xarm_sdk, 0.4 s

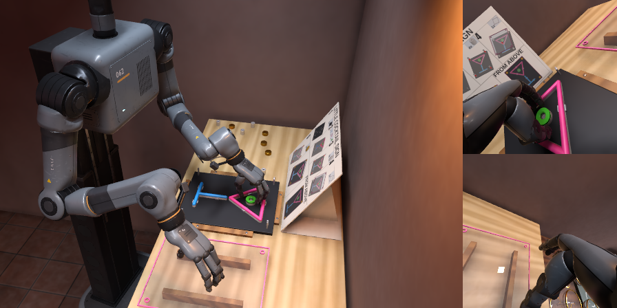R 481 -335 170, 0 1 -100, 97 -26 0, 96, tips 17 -13 122, 29 106 123, 6 107 125, -18 107 121. L 466 91 41, 0 -1 -100, -100 -2 0, 46, tips 17 -17 123, 26 -76 125, 6 -84 125, -13 -40 67. Base. Camera 798 -937 1006, -29 75 -59, 93 37 1
right.set_servo_cartesian([481.4, -334.6, 169.8, -179.9, -0.6, 75.0])
right.set_gripper_position(850)
right.move_thumb(16.9, -12.8, 121.9)
right.move_index(29.1, 106.0, 123.5)
right.move_middle(5.6, 107.1, 124.6)
right.move_ring(-18.0, 106.9, 121.0)
left.set_servo_cartesian([466.1, 91.2, 40.7, 180.0, -0.3, -88.7])
left.set_gripper_position(409)
left.move_thumb(16.8, -17.3, 123.5)
left.move_index(26.2, -76.1, 124.9)
left.move_middle(5.6, -84.1, 125.5)
left.move_ring(-13.1, -40.0, 66.5)
base.move(0.0, 0.0, 0.0)

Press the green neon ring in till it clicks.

right.set_servo_cartesian([481.3, -334.6, 170.1, -180.0, -0.6, 75.0])
right.move_thumb(16.8, -12.7, 121.9)
right.move_index(29.1, 105.9, 123.5)
right.move_middle(5.6, 107.0, 124.6)
right.move_ring(-18.0, 106.8, 121.1)
left.set_servo_cartesian([466.2, 90.8, 45.3, 179.7, -0.3, -88.8])
left.set_gripper_position(122)
left.move_thumb(16.8, -33.6, 123.5)
left.move_index(24.7, -61.1, 125.0)
left.move_middle(5.6, -62.8, 124.8)
left.move_ring(-13.3, -40.0, 65.9)
base.move(-0.1, 0.0, 0.0)
